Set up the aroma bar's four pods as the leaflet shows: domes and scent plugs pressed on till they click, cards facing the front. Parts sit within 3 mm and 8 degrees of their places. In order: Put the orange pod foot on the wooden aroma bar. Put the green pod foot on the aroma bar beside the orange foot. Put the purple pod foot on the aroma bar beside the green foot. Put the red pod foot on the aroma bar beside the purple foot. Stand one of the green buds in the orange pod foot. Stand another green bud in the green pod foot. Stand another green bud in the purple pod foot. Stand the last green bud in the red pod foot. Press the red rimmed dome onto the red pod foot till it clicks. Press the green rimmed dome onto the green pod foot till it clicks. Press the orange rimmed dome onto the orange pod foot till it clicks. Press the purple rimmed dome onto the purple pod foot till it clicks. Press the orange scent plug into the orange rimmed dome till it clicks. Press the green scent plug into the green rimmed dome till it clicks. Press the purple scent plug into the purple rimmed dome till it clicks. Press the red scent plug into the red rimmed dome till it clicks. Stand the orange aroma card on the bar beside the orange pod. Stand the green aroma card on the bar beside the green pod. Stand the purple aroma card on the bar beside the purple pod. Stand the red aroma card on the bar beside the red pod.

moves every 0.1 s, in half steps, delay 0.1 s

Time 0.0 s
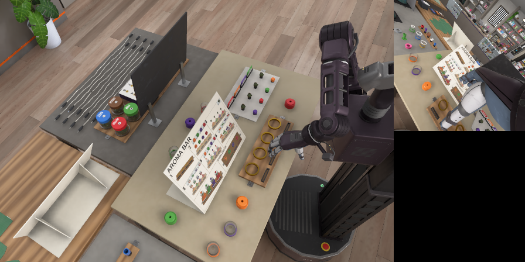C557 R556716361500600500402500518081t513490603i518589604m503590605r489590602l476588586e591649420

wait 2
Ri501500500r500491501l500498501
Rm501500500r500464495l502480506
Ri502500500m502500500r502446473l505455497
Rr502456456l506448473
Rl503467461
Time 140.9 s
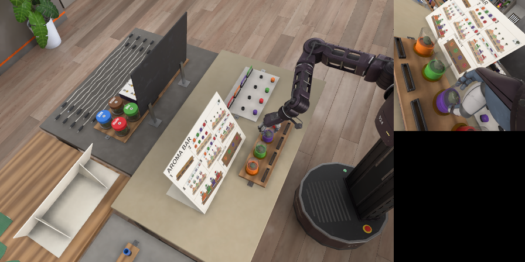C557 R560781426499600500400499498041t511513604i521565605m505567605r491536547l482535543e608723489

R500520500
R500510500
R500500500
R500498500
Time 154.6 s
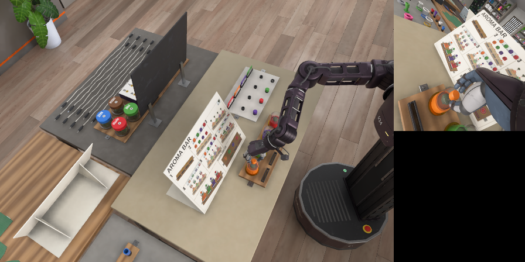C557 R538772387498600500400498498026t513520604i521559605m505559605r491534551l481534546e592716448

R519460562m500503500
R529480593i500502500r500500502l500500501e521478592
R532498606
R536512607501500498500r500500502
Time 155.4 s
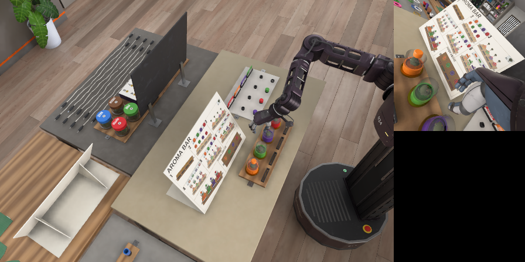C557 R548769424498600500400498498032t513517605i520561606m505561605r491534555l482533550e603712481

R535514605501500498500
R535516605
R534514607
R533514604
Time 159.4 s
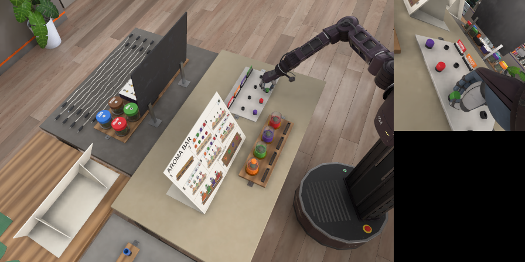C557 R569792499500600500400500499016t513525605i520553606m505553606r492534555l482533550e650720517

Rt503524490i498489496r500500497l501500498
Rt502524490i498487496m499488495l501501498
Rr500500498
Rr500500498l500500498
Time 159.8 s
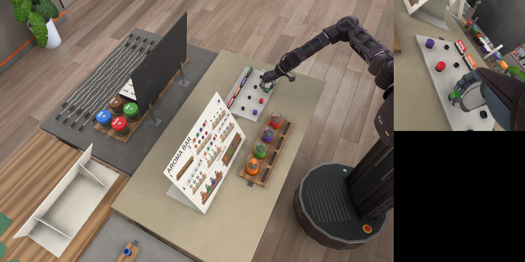C557 R569792499500600500400500499013t513527604i520553605m504553605r492534552l482533547e651720517

hold
Rm501489495r500500498l500500498
R499486493
R497462488r500500498l500501498
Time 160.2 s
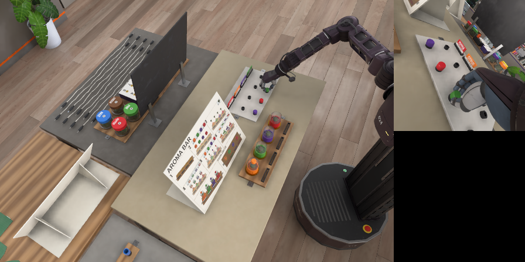C557 R569792499500600500400500499013t513527604i520552605m505552605r492534550l482534545e651720517

R493446463
R484446431
R479456404r500501499l500501499
R475466393
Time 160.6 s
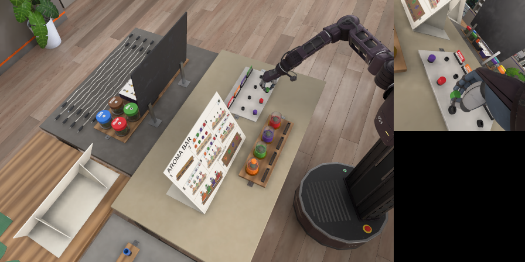C557 R567782490500600500400500499013t513527604i520552605m505553605r492534548l482534544e650719517

R474472391
R474474391
R475476389r500501499
R475474389
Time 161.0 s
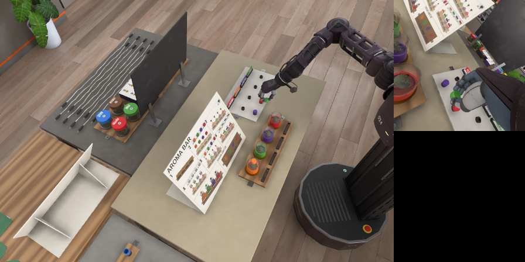C557 R562777468500600500400500499013t513527604i520552605m505553605r492535548l482535543e637718513

R477474390
R477474390
R477476390
R477476390
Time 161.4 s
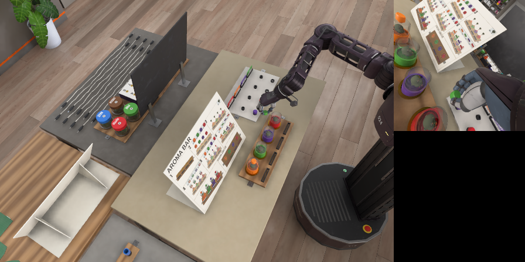C557 R557772445500600500400500499013t513527604i520552605m505553605r492535547l482535543e621716502

R477474390e427448419
R476474391
R476476391
R477488390
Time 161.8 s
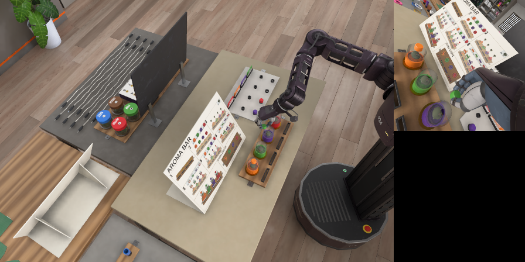C557 R552767423500600500400500499013t513527604i520552605m505553605r492535547l482535543e606709486

R481506409
R491524445
R498528477e489514477
R501518494e497502492
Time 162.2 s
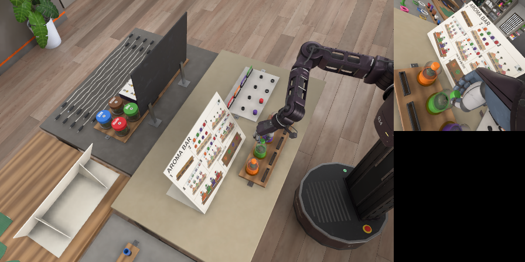C557 R549769407500600500400500499013t513527604i520552605m505553605r492535547l482535543e598711470

Re499500497
hold
R502498496
hold
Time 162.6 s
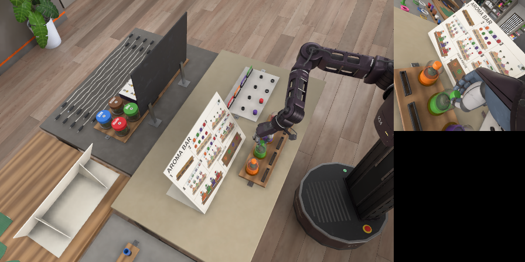C557 R549770407500600500400500499013t513527604i520552605m505553605r492535547l482535543e597711469

hold
hold
R503498499
hold
R504498500
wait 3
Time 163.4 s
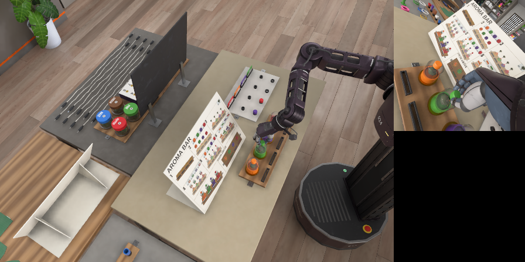C557 R549771407500600500400500499013t513527604i520552605m505553605r492535547l482535543e597711470

R501504498500500504500
R503508499500500509500
R503514499
R503516499
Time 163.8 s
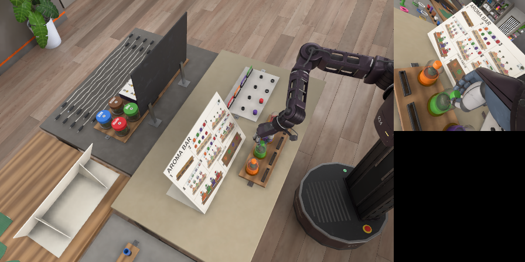C557 R549772407496600500400496499013t513527604i520552605m505553605r492535547l482535543e597712470

R501514498
R501512498
R503512499
R503518499
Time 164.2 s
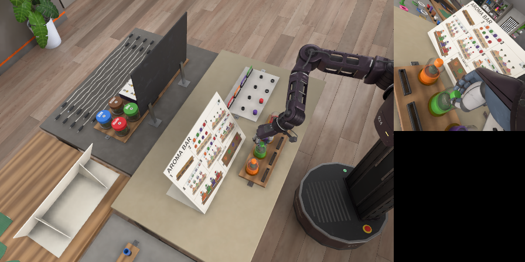C557 R549774407496600500400496499013t513527604i520552605m505553605r492535547l482535543e597714470

R503522499500500500500
R503526499t503523490i498487495r499501500
hold
hold
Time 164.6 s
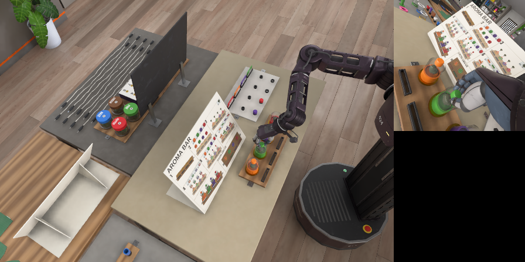C557 R549775407494600499400494499013t513527604i521552605m505553605r491536547l482535543e597715470

R500510500t503524490i497488496
R500498500
R501496498
hold
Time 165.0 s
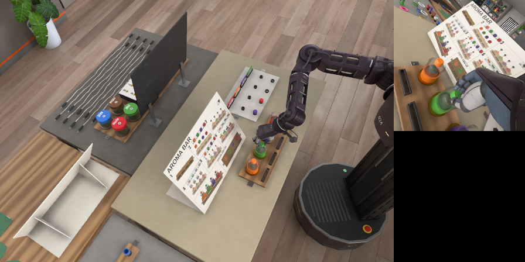C557 R549774407495600499400495499013t513527604i520553605m505553605r491536547l482535543e597715470

R503498499
hold
hold
hold
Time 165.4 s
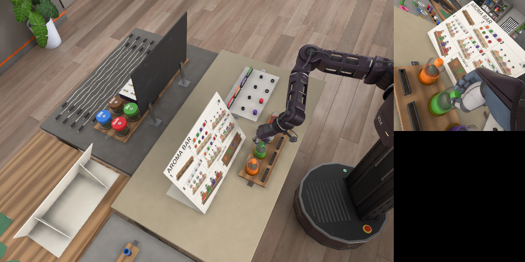C557 R549774407496600499400496499013t513527604i520553605m505553605r491536547l482535543e597715470

Rt501512496i499494498m500494498
Rt500500499i500499500m500499500
Rt500498500i500502500m500502500
Rt500496500i500504500m500504500
Rt500495500i500506500m500506500r500500501l500500501
Rt500495500m500506500r500500503l500500503
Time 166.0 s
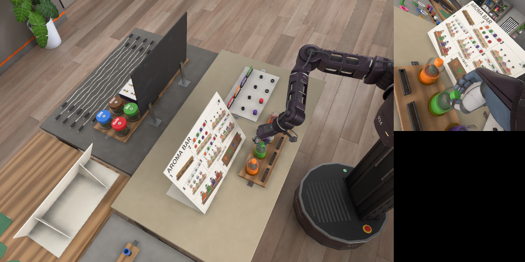C557 R549774407496600499400496499020t513524604i520556605m505556605r491536547l482535543e597715470

Rm500502500r500499504l500499503
Rr500498506l501498505
R503486499l501499503
R502462501i499499500
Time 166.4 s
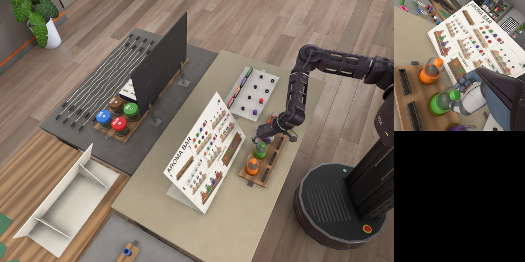C557 R549774407496600500400496499027t513520604i520560606m505560605r491534553l482534547e597715470

R503456526t500497501i499502500m500502500r500500502l500500501e514466527
R504470566501500498500i500502500
R505494597
R505514611499500497500l500500501
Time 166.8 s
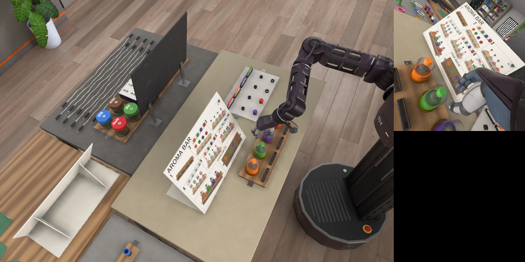C557 R549767416496600500400496499032t513517605i520561606m505561605r491534555l482533549e600710476

R504526608499500497500
R505530606e555514570
R505530606501500498500l501499500e555508561
R504528608501500498500
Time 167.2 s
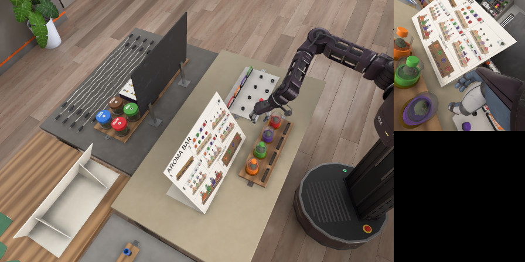C557 R549773439498600499400498499032t513517605i520562606m505561605r491534555l482533550e611713492

R505534606502500496500
R505542602
R505548580
R502548547
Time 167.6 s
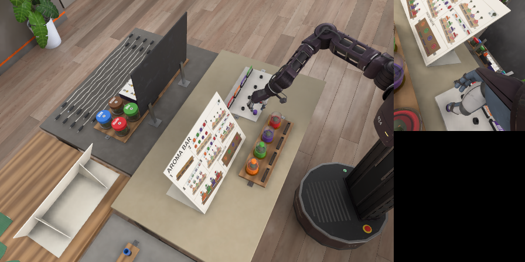C557 R550781460500600500400500498032t513517605i520562606m505561605r491534555l482533550e621716503

R500536518
R500518504
hold
hold
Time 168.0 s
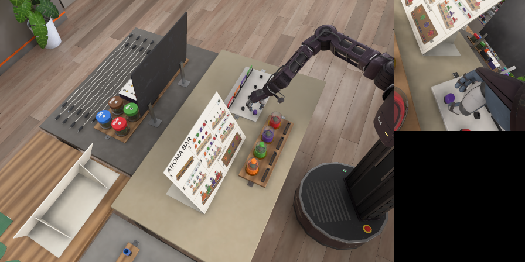C557 R550787465500600500400500498032t513517605i520562606m505561605r491534555l482533550e623719504

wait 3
R502500496
hold
hold
R499498497
hold
hold
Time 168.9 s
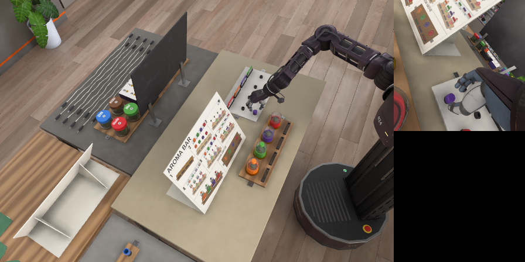C557 R549787465500600500400500498032t513517605i520562606m505561605r491534555l482533550e623719504

hold
R503510499t500505499i500497499m500498499
R503522499t501512498i499494499m500495499r500500499l500500499
R501526498t500506499i499497500m500498500r501500500l500500501e492502494
R501522498t501511497i499494499m500495499r500500498l500501499e494502495
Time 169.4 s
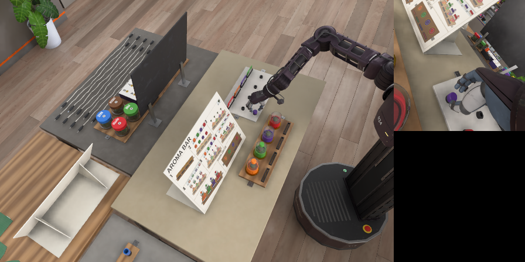C557 R549790465499600500400499498022t513524604i520558605m505558604r491534555l482533549e623720504

R501512498t499495501i500502501m500501501r500500501l500500501
Rt499494501
R501502498t500492502
Rt500503501i501494500m500495500
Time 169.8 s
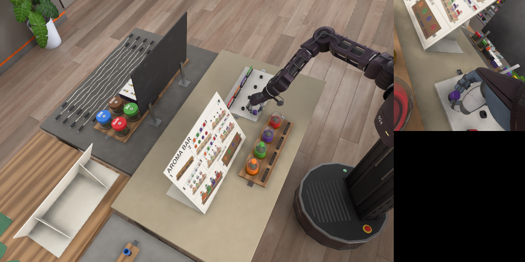C557 R549792465499600500400499498025t512521604i519558606m505558605r492534556l482533550e622721503

Rt500505500
Rt500507500i500493500m500495500
Rt500502500i500498500m500499500
Rt501511497i499495498m500496498r500500499l501500499
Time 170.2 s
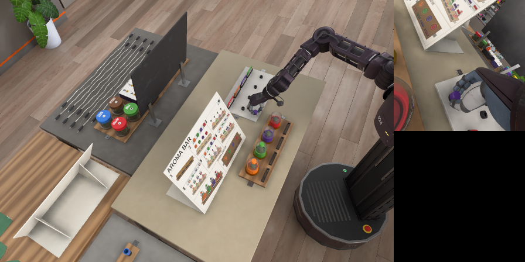C557 R549792464499600500400499498017t512524605i520553606m505554605r492534556l482533550e622721503

Rt502520493i498490496m499492496r500500497l501500498
Rt503526489i498487495m499489495
Rt503524490l501500498
Ri498486495m500488495r500500498l501500498
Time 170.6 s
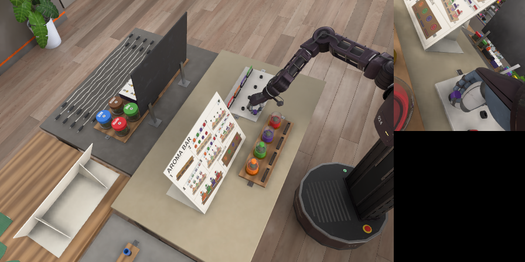C557 R549792464499600500400499498013t513527604i520552605m505553605r492534553l482533548e622721503

Rr500500498
Rr500500498l500500498
hold
R502486496r500500498l500500498
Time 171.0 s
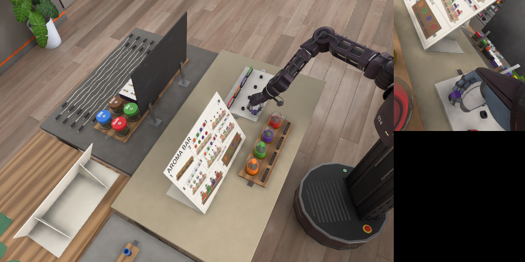C557 R549792464499600500400499498013t513527604i521551605m505553605r492534551l483533546e622721503

R503464495
R507444477
R513434449r500501498l500501499
R518434424
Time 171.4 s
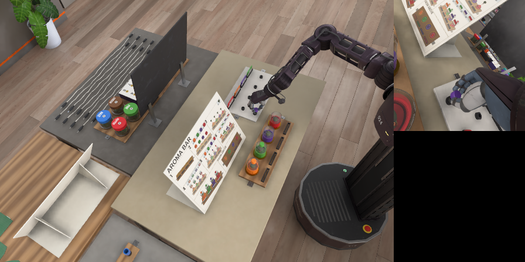C557 R550785462499600500400499499012t513527604i521551605m505553605r492534550l482533545e623718504

R521442413
R524448407e467474471
R524450407e462470464
R526454406r500501499l500501499
